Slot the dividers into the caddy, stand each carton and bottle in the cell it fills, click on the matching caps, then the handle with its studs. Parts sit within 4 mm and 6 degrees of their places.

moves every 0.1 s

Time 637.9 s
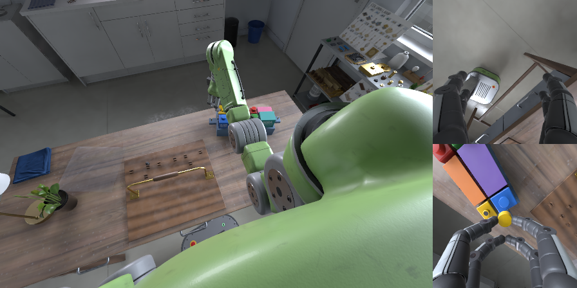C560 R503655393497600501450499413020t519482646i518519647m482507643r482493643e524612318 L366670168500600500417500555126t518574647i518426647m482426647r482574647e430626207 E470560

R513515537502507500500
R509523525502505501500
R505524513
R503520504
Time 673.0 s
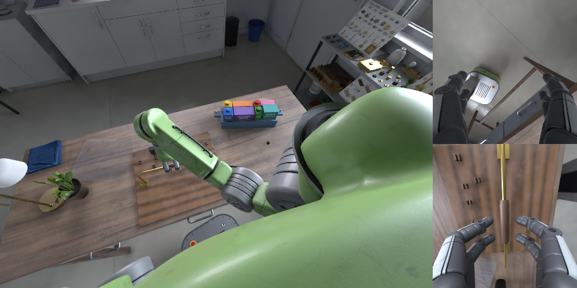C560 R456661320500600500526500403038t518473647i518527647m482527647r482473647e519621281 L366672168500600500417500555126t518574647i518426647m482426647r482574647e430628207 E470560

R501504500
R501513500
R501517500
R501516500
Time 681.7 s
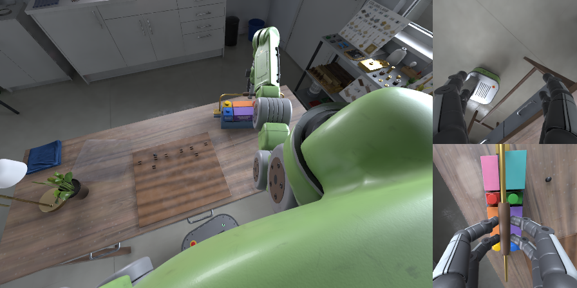C560 R546652406500600500502500400015t518485646i518515646m482515646r482485646e541601330 L366672167500600500417500555126t518574647i518426647m482426647r482574647e429629206 E470560

R500499498
R500500498
R501501499
R501501499
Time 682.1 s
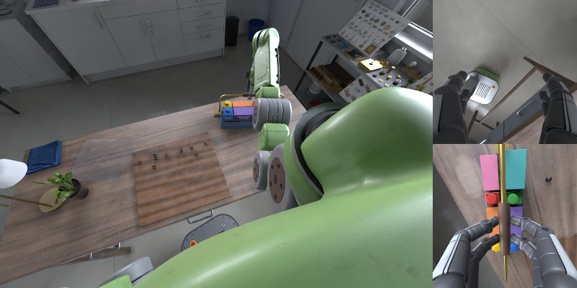C560 R546653406500600500502500400015t518485646i518515646m482515646r482485646e541601330 L366672167500600500417500555126t518574647i518426647m482426647r482574647e429629207 E470560

Rr500511496
hold
hold
R501504499
R501509499
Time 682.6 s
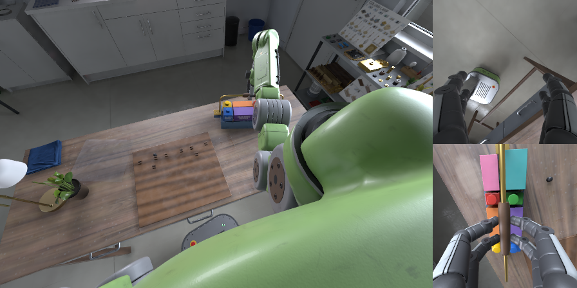C560 R546655406500600500502500400015t518485646i518515646m482515646r482485646e541602330 L366672167500600500417500555126t518574647i518426647m482426647r482574647e429629207 E470560

R500507499500500501500
R500501499
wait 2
R501500499t500506498i500492497m500491497r500508497
Rt500502499i500497499m500497499r500503499
Rt500499500i500501500m500501500r500499500
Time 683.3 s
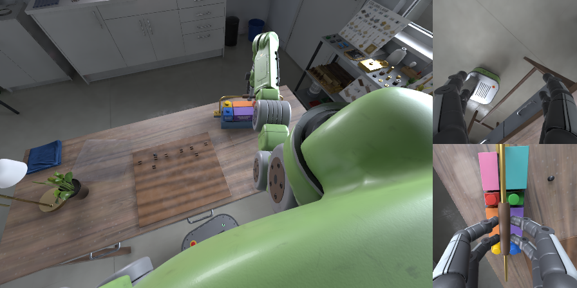C560 R546656406499600500502500400017t518484646i518516646m482516646r482484646e541603330 L366672168500600500417500555126t518574647i518426647m482426647r482574647e429629207 E470560

Rt500499500i500501500m500501500r500499500
Rt500498500i500502500m500502500r500498500
Rt500498500i500502500m500502500r500498500
Rt500497500i500503500m500503500r500497500
Ri500504500m500504500r500497500
Rt500498500r500497500
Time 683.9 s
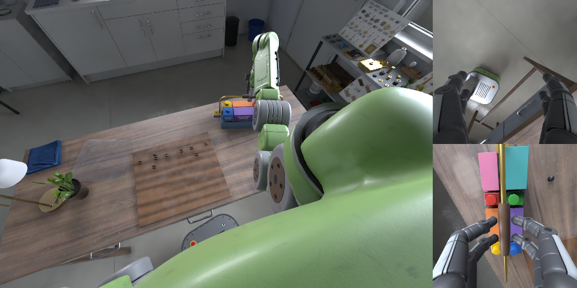C560 R546656406499600500502500400025t518480646i518520646m482520647r482480646e541603330 L366672168500600500417500555126t518574647i518426647m482426647r482574647e429629207 E470560

hold
Rt500499500
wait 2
R500485498t500499500i500501500m500501500r500499500
R501472497
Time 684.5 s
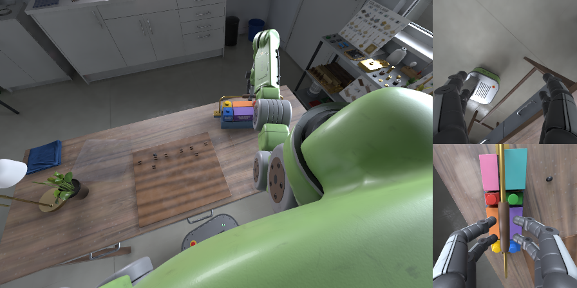C560 R546652406499600500502500400028t518478646i518522646m482522647r482478646e541602330 L366672167500600500417500555126t518574647i518426647m482426647r482574647e429629206 E470560

R502470490500499500500
R503478480i500501500
R505495468499498500500
R507513460499497500500t500499500
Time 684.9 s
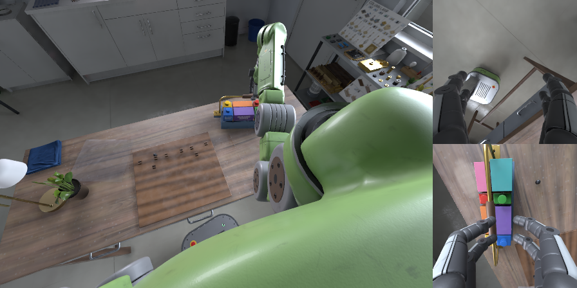C560 R548646396499600500504500400029t518478646i518523646m482522647r482478646e541600323 L366672167500600500417500555126t518574647i518426647m482426647r482574647e429629207 E470560

R510526457499497500500t500503500i500494499m500494499r500505499
R512533459499497500500t500505499i500492498m500492498r500508498
R517537462499497500500t500503500i500495499m500495499r500505499
R522538466499497500500t500499500i500502500m500502500r500498500
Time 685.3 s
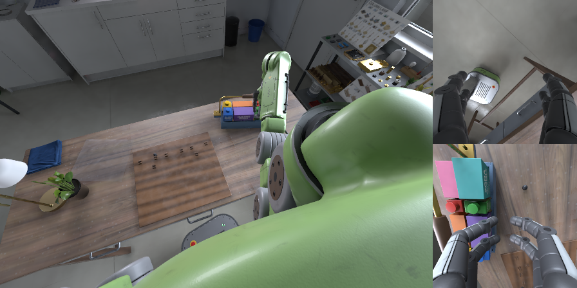C560 R553660380500600500508501400020t518481646i518517645m482516645r482483645e542611307 L366672168500600500417500555126t518574647i518426647m482426647r482574647e429629207 E470560

R528539470499497500500t500496501i500506501m500506501r500494501
R532538473500496500500m500506501
R535537477500497500500i500503501r500497501
R535536481500497499500
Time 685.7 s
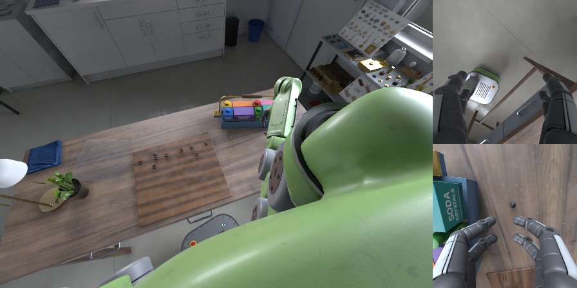C560 R567676369499600500513500401029t518478647i518522646m482522646r482478646e545620297 L366672168500600500417500555126t518574647i518426647m482426647r482574647e429629207 E470560

R530535486500497499500
R524533490
R515528495
R507521498
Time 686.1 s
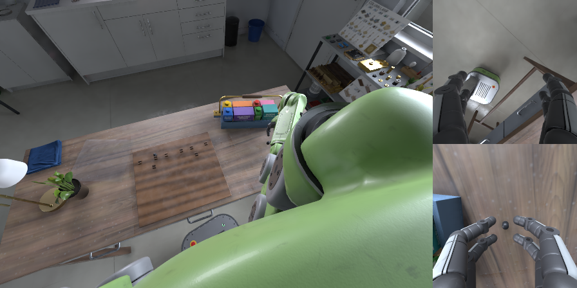C560 R576690366499600500516500401029t518478647i518522646m482523646r482478646e547625294 L366672168500600500417500555126t518574647i518426647m482426647r482574647e429629207 E470560

R503512499
hold
R500499499500499500500
hold
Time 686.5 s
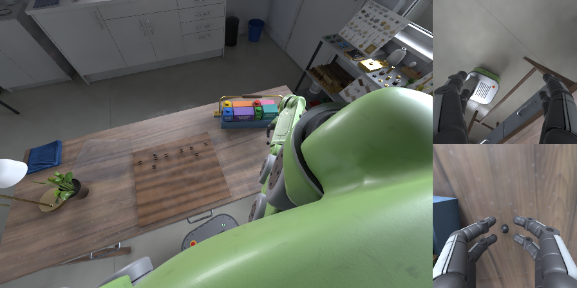C560 R576692365500600500516500401029t518478647i518522646m482523646r482478646e547626294 L366672168500600500417500555126t518574647i518426647m482426647r482574647e429629207 E470560

hold
R501509500
R501517500
R501518500
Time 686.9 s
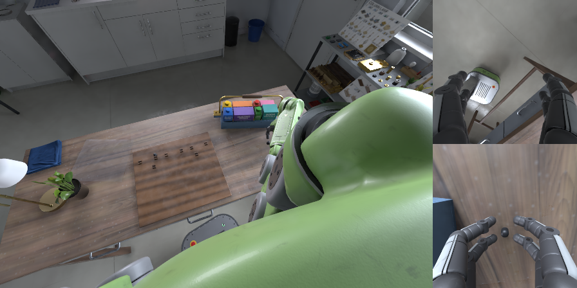C560 R576696366500600500516500401029t518478647i518522646m482523646r482478646e547628295 L366672168500600500417500555126t518574647i518426647m482426647r482574647e429629207 E470560

R500514500
R500508499
hold
hold
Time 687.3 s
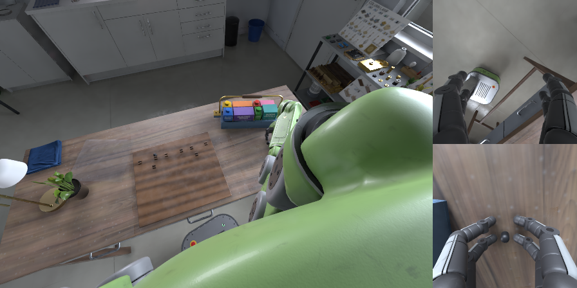C560 R576699365500600500516500401029t518478647i518522646m482523646r482478646e547629295 L366672168500600500417500555126t518574647i518426647m482426647r482574647e429629207 E470560

Rt500503500i500498500m500498500r500502500
Rt500505500i500495500m500496500r500505500
Rt500505500
Rt500505500i500495500m500496500r500505500
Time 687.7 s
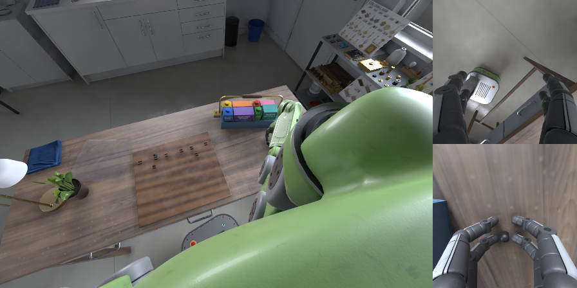C560 R576699365500600500516500401020t518483647i518518646m482519646r482482646e547629295 L366672168500600500417500555126t518574647i518426647m482426647r482574647e429629207 E470560

Ri500495500m500496500r500505500
Rm500496500
Rt500503499i500496499m500496499r500504499
Rt500507498i500491497m500491497r500509497
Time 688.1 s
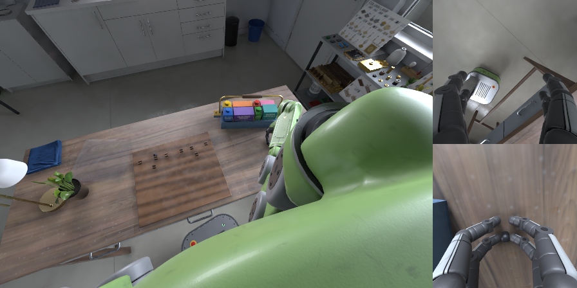C560 R576699365500600500516500401011t518487646i518513646m482516646r482486646e547629295 L366672168500600500417500555126t518574647i518426647m482426647r482574647e429629207 E470560

Rt500500501i500500501m500498500r500501500
R500496500t500498501i500503501
R501492500
R501484500m500498500
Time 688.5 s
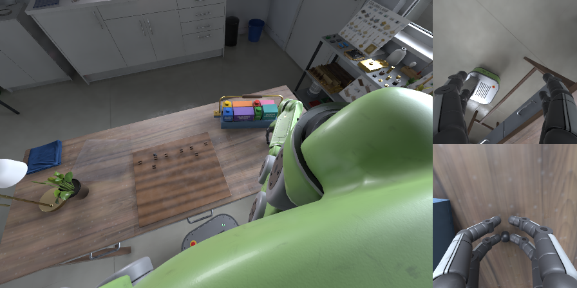C560 R576697365500600500516500401012t518486647i518514646m482516647r482485647e547628295 L366672168500600500417500555126t518574647i518426647m482426647r482574647e429629207 E470560

R501479499m500497500
R500485499
hold
hold
Rm500497499
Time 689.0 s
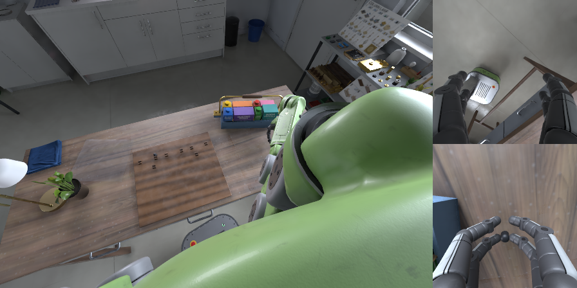C560 R576692366500600500516500401012t518486647i518514646m482515647r482485647e547627295 L366672168500600500417500555126t518574647i518426647m482426647r482574647e429629207 E470560

hold
hold
Rr500502499
R501500500
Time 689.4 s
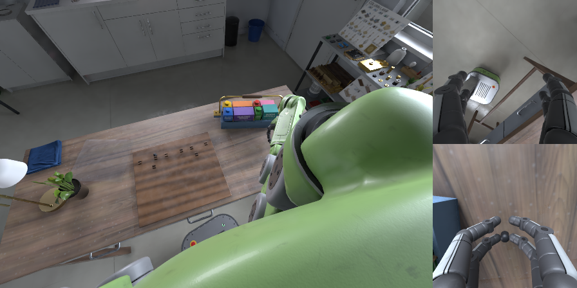C560 R576692366500600500516500401012t518486647i518514646m482515647r482485647e547627294 L366672168500600500417500555126t518574647i518426647m482426647r482574647e429629207 E470560

Rm500497499r500503499
hold
hold
R510495504500505499500r500503499
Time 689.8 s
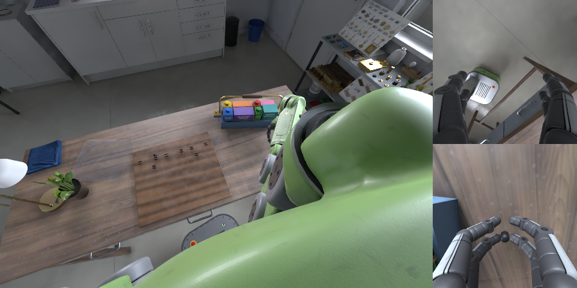C560 R577692366500600500516500401012t518486647i518514646m482515647r482485647e547627295 L366672168500600500417500555126t518574647i518426647m482426647r482574647e429629207 E470560

R521491509500509499500m500497498
R529487517500513500500r500504499e507497510 Le501496501
R533483523500516501500
R533480530500517501500m500497499
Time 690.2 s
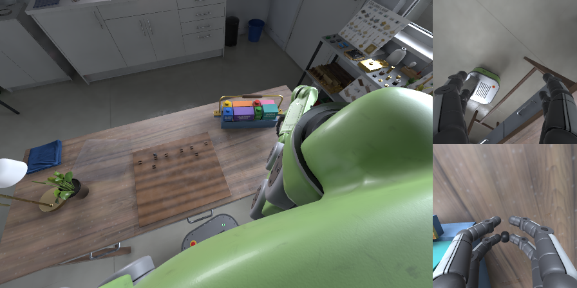C560 R589685374499600500495500400012t518486647i518514646m482515646r482485647e554624304 L366672168500600500417500556126t518574647i518426647m482426647r482574647e429628207 E470560

R529479535500517500500
R520478539500517499500
R512478541500517499500r500504499
R504480541501516499500
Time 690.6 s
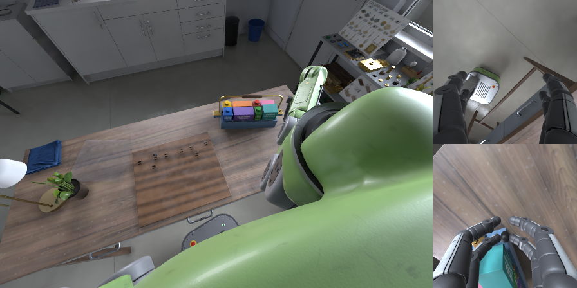C560 R597677391500600499470499405012t518486647i518514646m482515646r482485647e562614321 L366672168500600500417500555126t518574647i518426647m482426647r482574647e429628207 E470560

R498484539501515500500e507470534
R495492533501513500500
R495500526501510499500m500496499
R496509516501506500500
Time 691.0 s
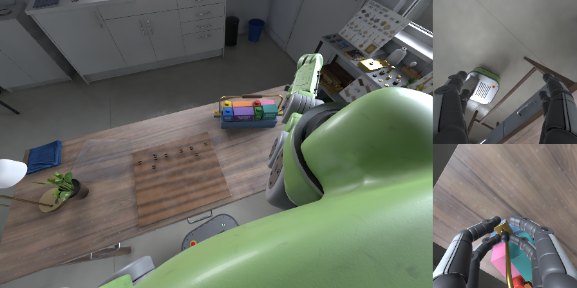C560 R596674403500600499454499411012t518486647i518514646m482515646r482485647e565603334 L366672168500600500417500555126t518574647i518426647m482426647r482574647e429628207 E470560

R498513507501503500500
R499510501
hold
hold
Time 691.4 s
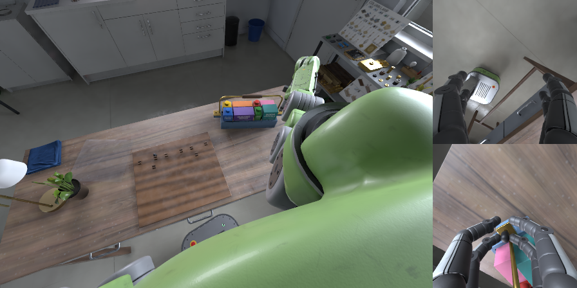C560 R595678406500600499452499412012t518486647i518514646m482515646r482485647e565602336 L366672168500600500417500555126t518574647i518426647m482426647r482574647e429628207 E470560

R499499498501500500500
hold
R500500499m500495499r500504498
hold
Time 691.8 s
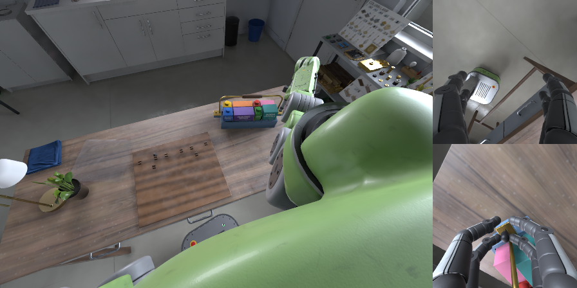C560 R595678406500600500452500412012t518486647i518514646m482515647r482486647e565603336 L366672168500600500417500555126t518574647i518426647m482426647r482574647e429628207 E470560

hold
Rm500495499
Rr500505499
R500498498
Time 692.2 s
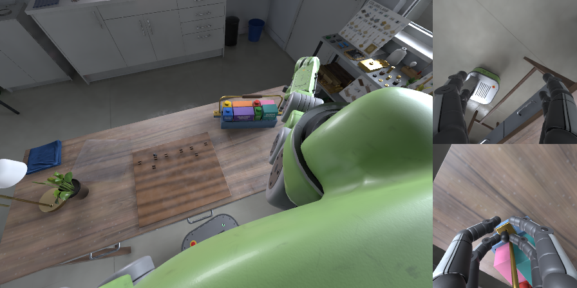C560 R595678405500600500452500412012t518486647i518514646m482514647r482485647e565603336 L366672168500600500417500555126t518574647i518426647m482426647r482574647e429628207 E470560

hold
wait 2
R499500499
R498502499
R498503499m500495498
